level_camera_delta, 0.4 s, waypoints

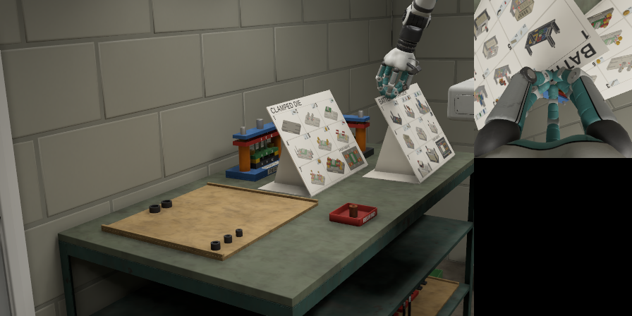R 486 272 1958, -27 94 22, -75 -35 57, 14, tips 0 -15 147, 12 -5 146, 10 12 147, -8 12 147, -13 -4 146. Base. Camera 544, -1 23 97, 100 4 0

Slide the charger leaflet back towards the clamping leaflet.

R471504458499500500486t500500499i507504502m501496499r501495498l500500501 B501500500
